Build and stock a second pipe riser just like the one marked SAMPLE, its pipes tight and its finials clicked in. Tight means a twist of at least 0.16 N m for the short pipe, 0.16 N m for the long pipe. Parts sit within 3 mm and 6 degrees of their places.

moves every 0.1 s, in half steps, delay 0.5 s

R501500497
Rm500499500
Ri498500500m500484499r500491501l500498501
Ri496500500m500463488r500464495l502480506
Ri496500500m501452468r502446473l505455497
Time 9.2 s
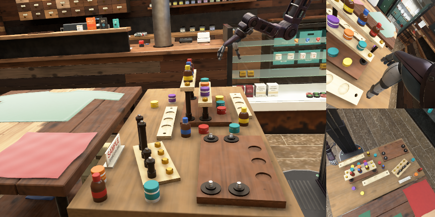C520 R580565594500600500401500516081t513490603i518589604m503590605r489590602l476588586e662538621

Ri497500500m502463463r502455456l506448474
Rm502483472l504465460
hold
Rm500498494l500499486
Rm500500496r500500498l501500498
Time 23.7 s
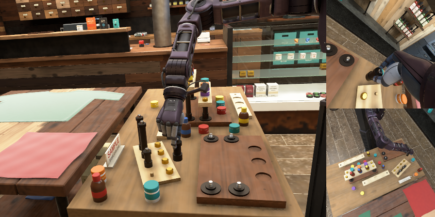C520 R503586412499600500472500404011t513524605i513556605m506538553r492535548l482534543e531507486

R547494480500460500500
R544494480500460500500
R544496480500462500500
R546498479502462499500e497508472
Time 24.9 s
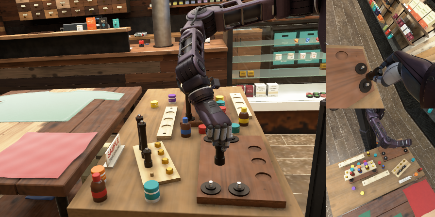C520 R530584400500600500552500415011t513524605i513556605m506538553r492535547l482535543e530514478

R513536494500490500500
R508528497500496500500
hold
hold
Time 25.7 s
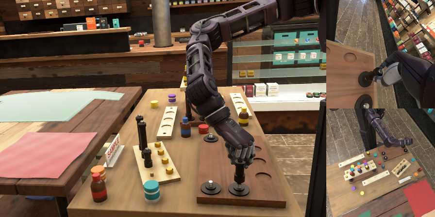C520 R541595395500600500577500437011t513524605i513556605m506538553r492535547l482535543e532523466

R499502498502500503500
R499506498
R502508499e500498496
R504510500
R503510501
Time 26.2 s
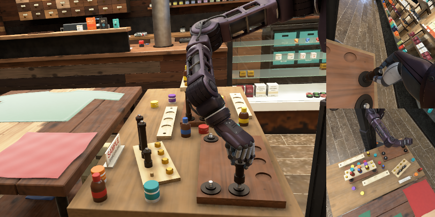C520 R541595395500600500577500437011t513524605i513556605m506538553r492535547l482535543e532523466

R503510501
R502508499
hold
R503498501
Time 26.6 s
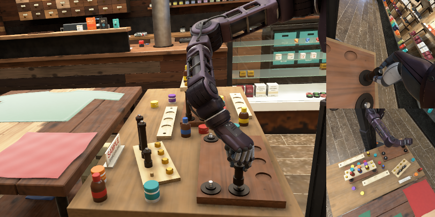C520 R540597395499600501577501437011t513524605i513556605m506538553r492535547l482535543e532523465

hold
hold
hold
hold
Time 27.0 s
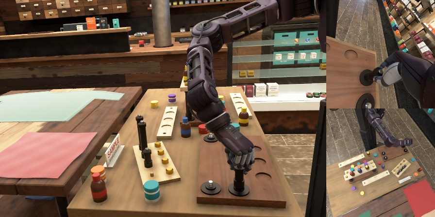C520 R540599394499600500577501437011t513524605i513556605m506538553r492535547l482535543e532524464

hold
R501500502500518500500
R501500502501538502500t504529487i505470486r499501500
R499500503501562502500t504526489i505473488
R499500503501578502500t504524491i504475490e487452520
R501500502498574501500t503522492i503476491
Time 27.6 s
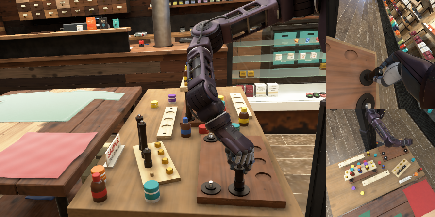C520 R540599394499600501577501437011t513524605i513556605m506538553r492535547l482535543e532524464

R502500503500560500500t502520493i504477492e492462503
R506500501499550498500t501519493i504478492e503510524
R507500503499552498500t501518494i504479493
R505500504500568500500
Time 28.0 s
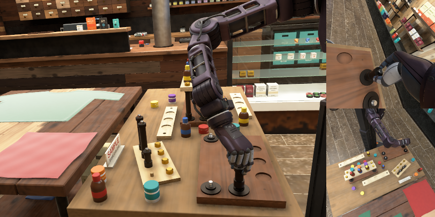C520 R540599395498600502553502415011t513524604i513556605m506538553r491536547l481535542e532522469

R502500503501586502500
R502500503499594503500t504517495i502479493
R502500503499594503500t505517495
R504500502501594502500
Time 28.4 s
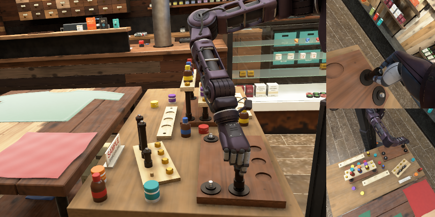C520 R540599395500600501514502401011t513523604i512556605m506538553r491536547l481535542e530516471

R504500502501588502500i503480493e525552464
R504500502501568502500e515532463
R508500497500546500500e494494457
R510500496500536500500t500518494e464434435
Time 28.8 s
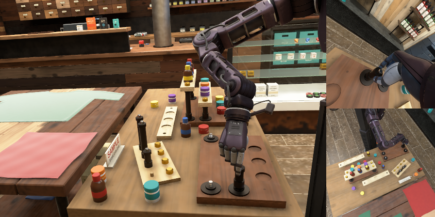C520 R540599395500600501456501410011t513523604i514557606m506538553r491536547l481535542e536532479

R506500499502536499500e455400412
R504500502503536501500e467398405
R504500502503540501500t505517494e484410406
R504500502502542499500e498428414
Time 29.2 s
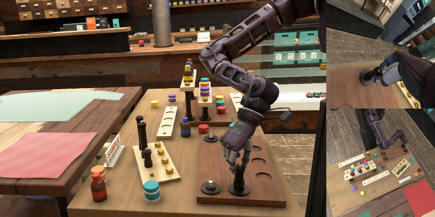C520 R540599396501600501415501447012t515523605i514556606m506538553r491536547l481535542e541542473

R502498503502528499500
Re502480477
R503500501
hold
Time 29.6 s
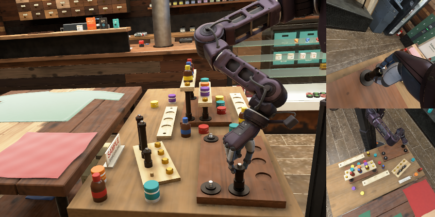C520 R541599395500600500406500467011t512523604i514557606m506538553r491536547l481535542e534526458

hold
R504500500502496499500t501509498i500490497
R504500500502486499500t500499500i500499500
R502500499501464494500t500498500i500502500
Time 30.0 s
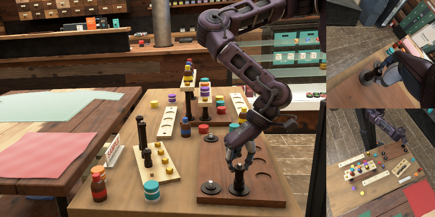C520 R541599396501600500401500486012t514523604i514556605m506538553r491536547l481535542e534517447

R502502499503442489500t500496500i501504500
R502502496508420486500t499494500i500504500m500499502r500500501l500500501e484486557
R502502496511408484500i500504500m500499505r500500503l501498503e487502567
R500500496514400484500t499497500i499503500m500498506r500499504l500499503e490496553
R501500494516398488500t499499500i499501500m500499506r500498506l501498505e494484525
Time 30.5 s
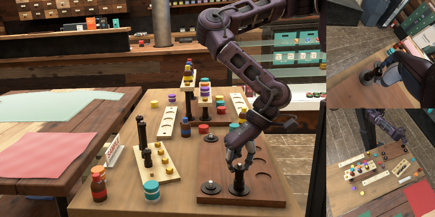C520 R541599396501600501402501481013t515522604i514557605m506538553r491536547l481535542e534516447

R505502492517398489500t499500500m500500505l500499503
R505502492518400491500i499499500l500500502
R502498492515410498500r500500502l500500501e510440433
R500496493510420501500l501500501e507482463
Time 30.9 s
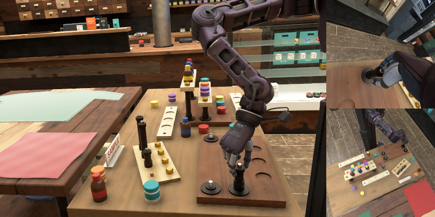C520 R541600395508599509425512435020t514517604i514562606m506537555r491536548l481535543e531514457

R503500498506422501500e499532510
R506500501503410501500l500500501e497566537
R504500507503402501500l500500501
R506500506501400502500
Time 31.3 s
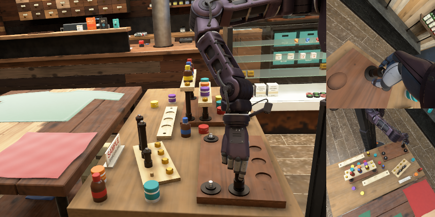C520 R542600395503596526488527404021t513516604i513563606m506536561r491534554l482533548e531506453

R507498500500398500500
R506500501500398500500
R503500505500398500500e508512471
R501500506501398502500
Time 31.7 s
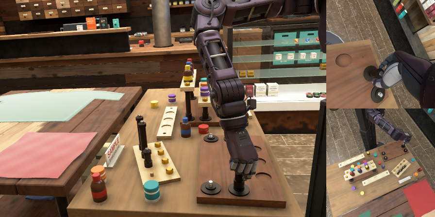C520 R541600394486595528543531415021t513516604i513563606m506537562r491534555l482533549e531509452

R502498503501398502500
R501498502500398500500e509496466
R499500503500400500500
R499498503501400502500e508488471
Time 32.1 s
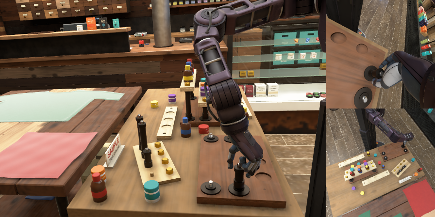C520 R541600395471595512588532465021t513516604i513563606m506537562r491534555l482533550e532516451

R499500503501408502500
R500498500500426500500
R501500502500450500500e502492492
R501498502500474500500
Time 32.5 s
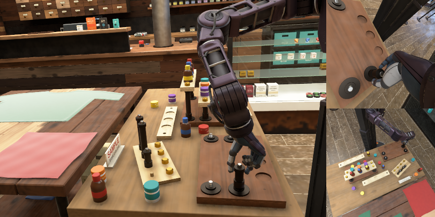C520 R541600395469595492592532525021t513516604i513563606m506537562r491534555l482533550e534516445

R502498499
hold
hold
R502500499501504502500t500503500i500495500
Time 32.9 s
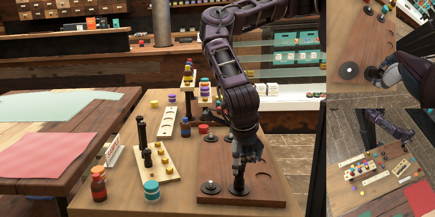C520 R541600395483595473551532580021t513516604i513563606m506537562r491534555l482533550e536515441

R502500499501506502500t500505500i500494500
R503500498500506500500i500494500
R503498498500510500500t499504500i500493500
R503498498500528500500t499499500i500493500
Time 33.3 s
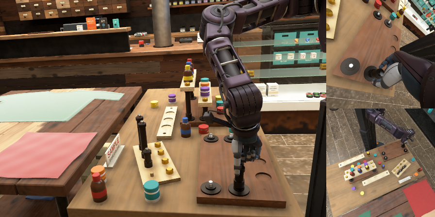C520 R541600395486595472542532585021t513516604i513563606m506537562r491534555l482533550e536514440

R503498498500550500500t500502500i501495499
R505500497500578500500t502510498i502489497m500500499r500500499l501500499e496504512
R506500494498600501500t503517496i503484494m500500497r500500497l501500498
R503500493501612502500t502518494i502483493
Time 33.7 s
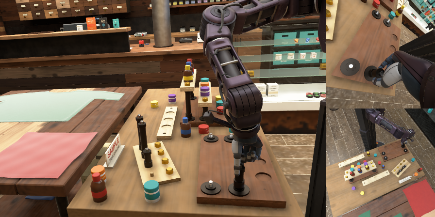C520 R541600395485595472544531584015t513519604i513557606m506537562r491534555l482533550e536514440

R503500493500614500500t502519494i502481493m500500497l501500498e490500530
R501498494498614501500m500500497r500500498l500500498
R501498494498614501500r500500498
R499498494498614501500m500500497r500500498l500500498e489484528
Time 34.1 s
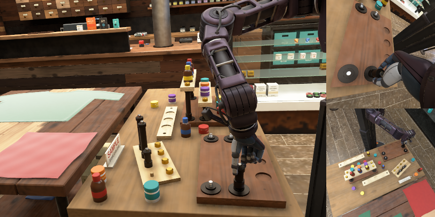C520 R541600395477595479570531564013t512520605i513555606m506537562r491534555l482533549e535515442

R499500494498614501500
R497500495498614501500t503518495m500500498r500500498l500501498
R498498497500610500500m500500498r500501498e493490523
R496498498500610500500e495518538
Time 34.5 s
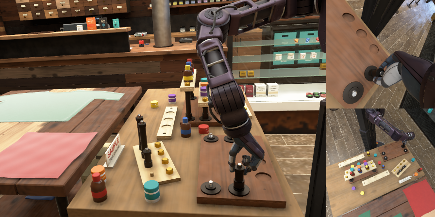C520 R541600395468595503595532493011t513522604i512555605m506537558r491534552l483533547e533515447

R497500499501610502500
R496500500501612502500m500501498r500501498l500501499e501528528
R496500500501614502500
R497500502499616503500
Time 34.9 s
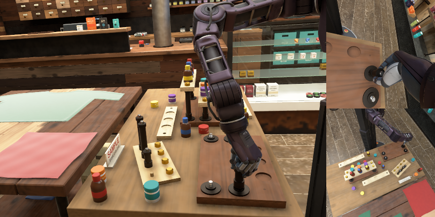C520 R541600395480595525560532426011t513522604i512555605m506537555r491534550l482533545e531512452

R498500504499616503500
R498500504500616500500e508522490
R499500506500616500500e508514479
R500500504500614500500e505496462
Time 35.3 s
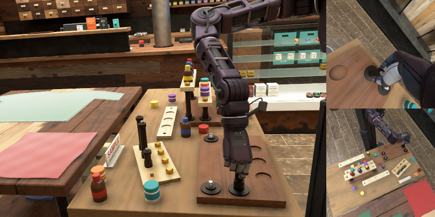C520 R541600394504595532490532406011t513522604i512555605m506537554r492535548l482534544e531516459

R503500505500616500500e502474447
R503500505500614500500e503460437
R505500504502614499500t500518494r500501500e507454432
R505500504503598501500e509462443
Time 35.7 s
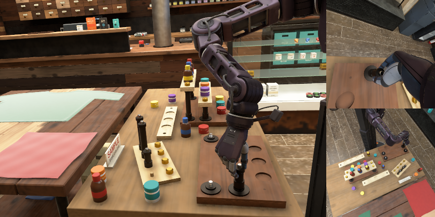C520 R541600395525595518424531444012t514522604i512555605m506538552r492536547l482535543e532522460

R504498502501574502500
R504498502500542500500
R504500502500516500500
hold
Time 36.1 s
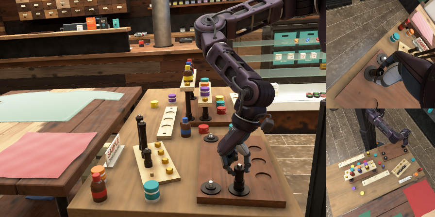C520 R540601395531595493407531517012t514522604i512554605m506538552r492536547l482535543e533518451

R504498500500500500500
hold
R503498501499496498500t501511497i502489497
R503498501499492498500t500502500i500498500
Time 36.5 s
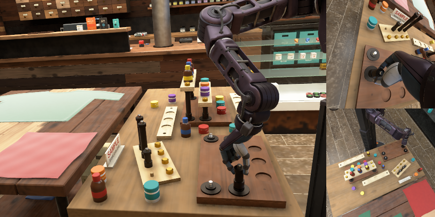C520 R540601395523595479428531562012t513522604i513554605m506538552r492536547l482535543e534514443

R503498498500480500500t500498500i500502500e499490498
R503500498500456500500t500496500i500504500
R502500496500432500500t499494500i500508500m500500502r500499501l500500501
R501498494500408500500i500507500m500499505r500500503l500500502e493478511
R500498493500394500500t499498500m500500506r500499504l501498504e491482520
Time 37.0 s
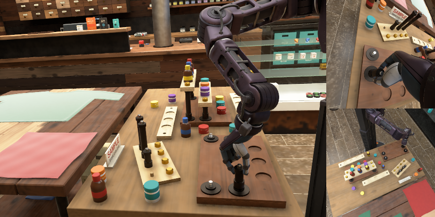C520 R540601395522595479430531565012t513521604i513554605m506538552r492536547l482535543e535515443

R501498494500388500500t499501500i500501500l500499503e488500538
R502498496500386500500m499500505r500497504l501498504e489506542
R505498497500386500500t500501500r500498503l500499503e490506541
R507500496500388500500m500499503r500499503e493504535
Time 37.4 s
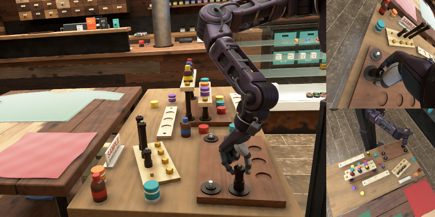C520 R541601395528595486415531542018t513517604i513558606m506538553r492536547l482535543e534513444

R507500496500386500500e495504526
R505498497500386500500m500500501l500500501e497502521
R506498499500386500500r500500501
R507498500500388500500
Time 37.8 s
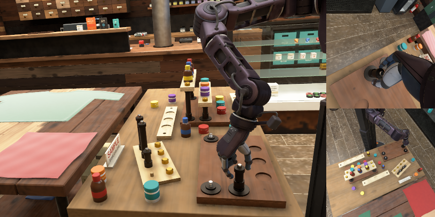C520 R540600395529595511410531469022t512516605i512563606m506538559r492535552l482533547e532511450

R506500499500390500500
R504500500500392500500e502516496
R506500501500392500500
R506498506500386500500
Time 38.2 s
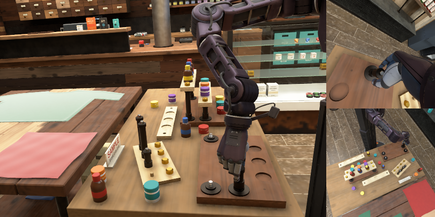C520 R541601395515595528452532418021t513516605i513563606m506537562r492534554l482533549e531512455

R505498504500386500500
R507500503502384499500
R507500503500386500500e510514470
R503498505500386500500
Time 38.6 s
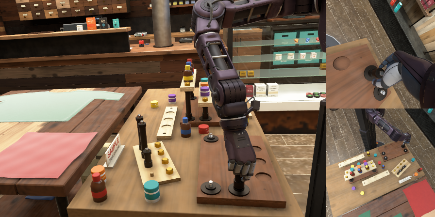C520 R541601394488595530533532411021t513516605i513563606m505537562r492534555l482533550e531510453

R501500506501386502500
R500500504501384502500e511492460
R499500503500386500500
R498498501500392500500e508484467
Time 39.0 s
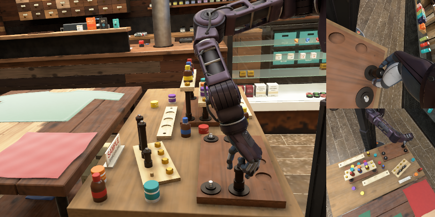C520 R541601395472595515583532454021t513516605i513563606m505537562r492534555l482533550e533517451

R498498501501412502500
R498498501501436502500
R503498501500466500500
R503500501500488500500
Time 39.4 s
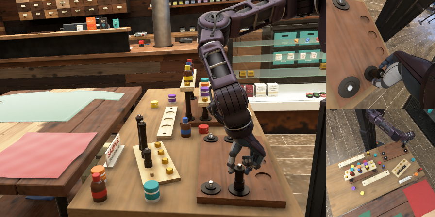C520 R541601395471595487587532538021t513516605i513563606m505537562r492534555l482533550e535517445

hold
hold
Rt500501500i500497500
R502498499501504502500t500505500i500493500
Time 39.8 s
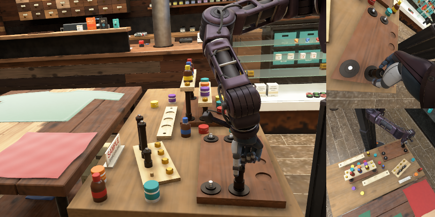C520 R541601395483595473550532581021t513516605i513563606m505537562r492534555l482533550e536515440

R502498499501506502500
R503498498500506500500t500505500i500493500
R504498500500510500500t500505500i500493500
R504498500500528500500t500503500i500495499
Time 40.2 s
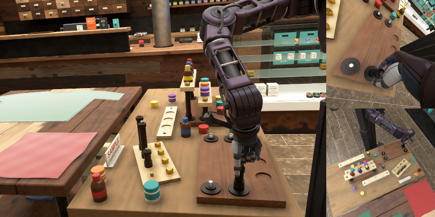C520 R541601395486595472542532585021t513516605i513563606m505537562r492534555l482533550e536515440

R503498498500548500500t501510498i502489497m500500499r500500499l501500499
R505500497500578500500t502517495i503484494m500500497r500500497l501500498e496504517
R507500496498600501500t502516495
R506498494498612501500t502509498i501490497m500500497l501500498e490502530
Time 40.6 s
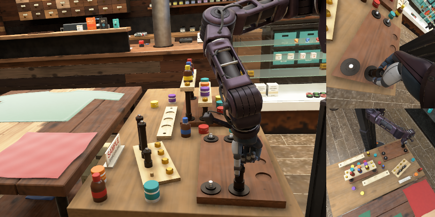C520 R541600395485595473545531584014t513520605i513557606m505537562r492534555l482533550e536515440

R506498494500616500500t502507498i500492497m500500497r500500498l501500498e489498532
R503498493500616500500i500492498r500500498e489494532
R503498493498616501500t502508498m500500497r500500498l500500498
R500498493498614501500r500500498l500500498e489484528
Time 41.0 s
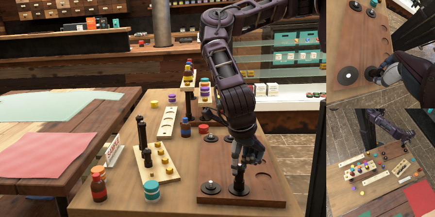C520 R541601395475595482576531558011t512522605i514554606m505537560r492534554l482533549e535516442

R499498494498614501500t501510498i501488497m500500498r500500498
R500498496500612500500t501512497i502486496m500500498r500501498l500501498
R498498497500612500500t501514496i502484495m500500498e493494530
R498500497500612500500t501516495i502482494m500501498e496524540
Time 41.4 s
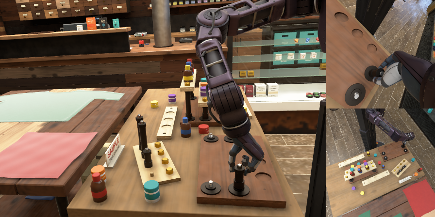C520 R541601395468595503595532494012t513521604i513555605m505537557r492533552l483533547e533516448

R496500498500614500500t502514496i502484495r500501499l500501499
R496498500498616501500t502516495i503483494
R496498500501616502500t501516495i503482493
R497500502501618502500r499501499l500501499
